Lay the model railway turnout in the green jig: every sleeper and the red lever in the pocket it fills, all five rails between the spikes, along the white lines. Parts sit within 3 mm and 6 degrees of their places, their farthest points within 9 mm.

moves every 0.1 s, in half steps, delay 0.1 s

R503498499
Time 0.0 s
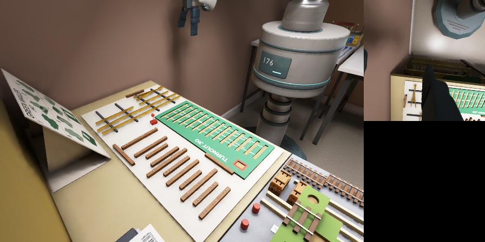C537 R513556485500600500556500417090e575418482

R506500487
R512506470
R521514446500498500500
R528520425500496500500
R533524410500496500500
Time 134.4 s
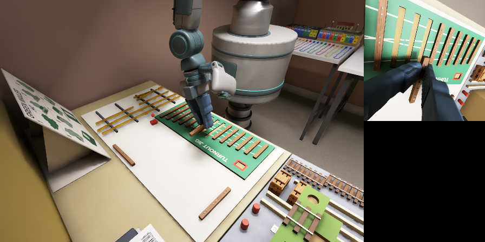C537 R524598375526593474563464431008e517445405

R556510543
R537514528
R518510516
hold
hold
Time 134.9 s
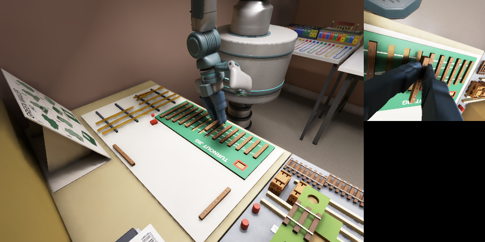C537 R535601383526594476563465431008e520445402

hold
R503510503505500497500
R508522502508498496500
R506524502
R503516503501500498500
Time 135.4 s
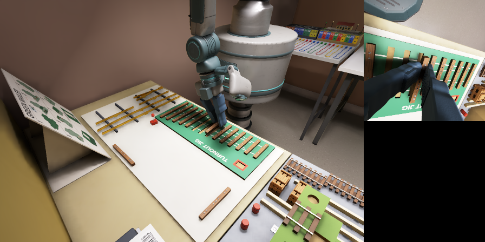C537 R535604383528594479563466430008e520448401

R501508504
hold
R499500502
R499500502
R499500502
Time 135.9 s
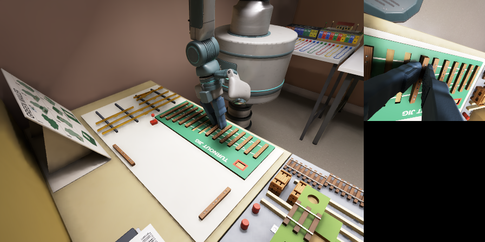C537 R535606383528594479562465430008e519450399

R497500501
hold
R499498502
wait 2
R501498503500500500505
hold
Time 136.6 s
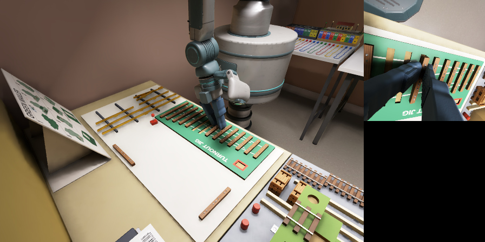C537 R535606383528594479562465430008e518451399

hold
hold
hold
hold
R501484503
R500470500
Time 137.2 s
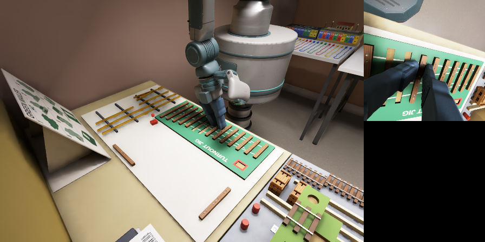C537 R535606383528594479562466430013e518451399

R498464485
R497468463
R493476435497500501500
R492484413496500501500
R488492404496500501500
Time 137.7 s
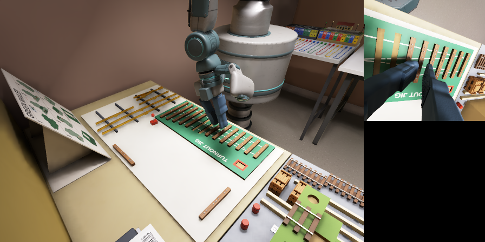C537 R534599373527594478563465430013e523445401

R488496404496502501500
R488496404494502500500
R488496404493500502500
R486496403493500502500
R487494402
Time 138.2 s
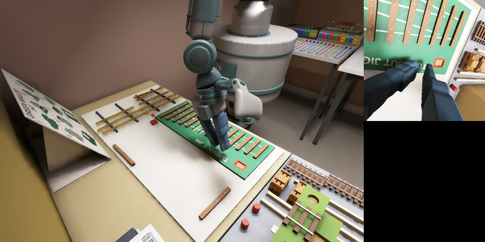C537 R530599347526593474563463431013e529449394

R486496403496502501500
R486496403493502502500
R488500412
R491504424495500503500
R493512443496500501500
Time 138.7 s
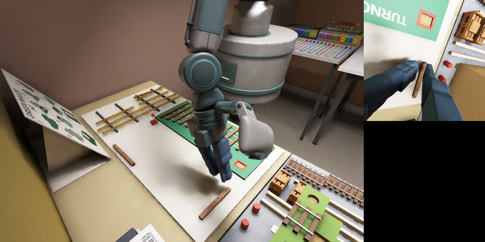C537 R527599322525592471563462432013e531457387

R497516463496500501500
R497510484
hold
hold
hold
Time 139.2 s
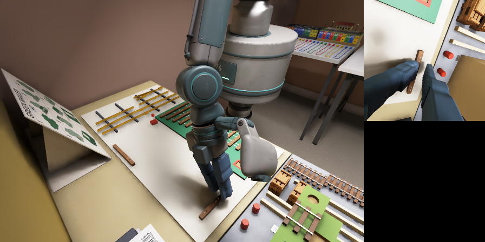C537 R526602315525592469563461433013e532463384

R501512503498502499500
R501524503
R499530502
R499524502
R499516502
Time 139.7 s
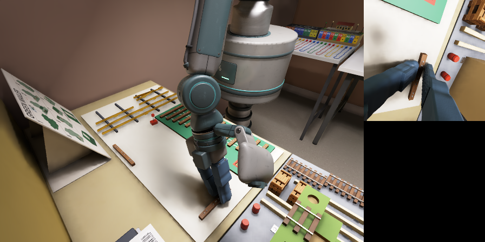C537 R526607315525592469562460433013e531466382

R499508504
hold
hold
R502504501497500501497
hold
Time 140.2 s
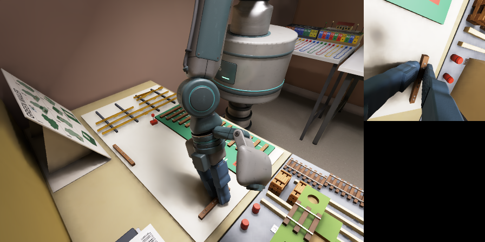C537 R526608316525592469562460433011e530468382

hold
hold
hold
R502502501500502500497
hold
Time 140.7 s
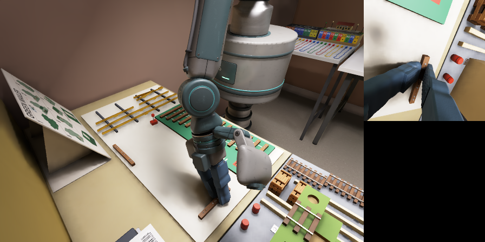C537 R526609316524592468563460433008e530468382

R502502501500500500500
hold
hold
R501480503
R503460505
R502446520
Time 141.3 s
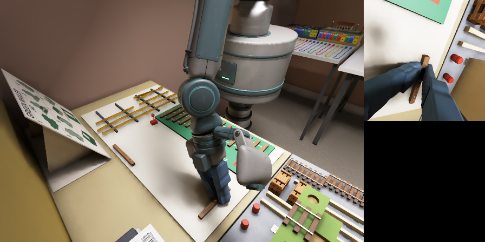C537 R526608316524592468562460433008e531467382

R504452541
R504466568503500499500
R505480592
R507492605503500499500
R506496609504500499500
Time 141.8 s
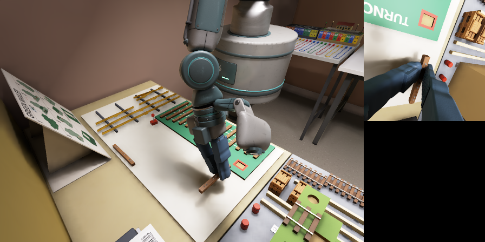C537 R527598328525592469562461432008e530455389

R506500609
R506500609504500499500
R508500609
R506500609504498499500
R506500609505498497500
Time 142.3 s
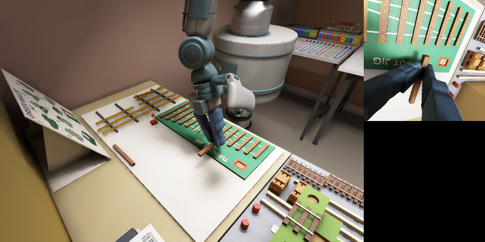C537 R528598356525592471562462431008e526447397

R506500607
R506502600504500499500
R505506590
R504512566
R504514547
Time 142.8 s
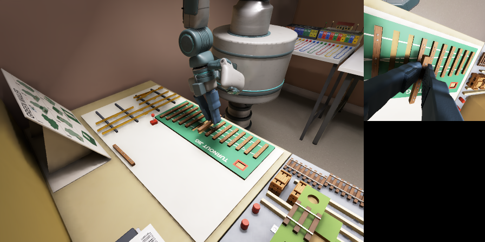C537 R529598382527593474562463430008e518444406

R503510524
hold
hold
R501498503
hold
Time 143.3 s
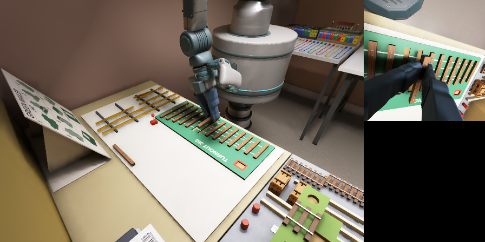C537 R530601388527593475562463430008e515445407

R501500503502500501500
R504512501504498499500
R508522502
R506524502503498499500
R503516503
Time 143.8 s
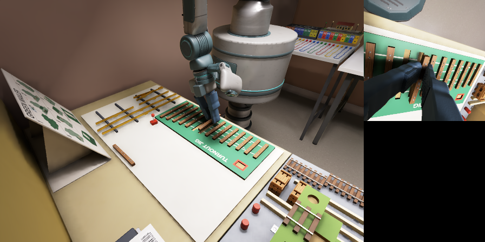C537 R531604388528593477562465430008e514448405

R501508503
R501504504499500502500
hold
R499500502
hold
